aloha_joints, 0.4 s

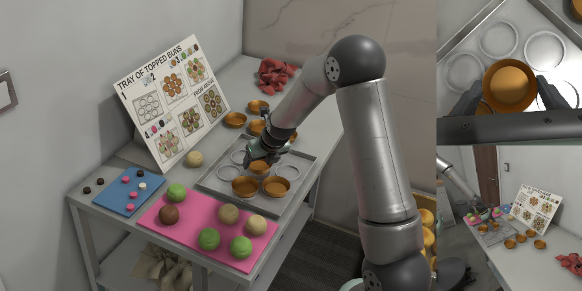R joints 27 28 -3 117 7 7 -5, 516 -280 50, 40 -24 -88, -52 -86 0, 78. Torso joints 470. Base. Camera -30 603 863, 50 -63 -59, -78 -62 0
[0.480, 0.482, -0.056, 2.047, 0.119, 0.125, -0.095, 0.71, 0.470, 0.000, 0.000, 0.000]

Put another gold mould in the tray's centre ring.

[0.486, 0.498, -0.049, 2.050, 0.120, 0.106, -0.098, 0.65, 0.470, 0.000, 0.000, 0.000]
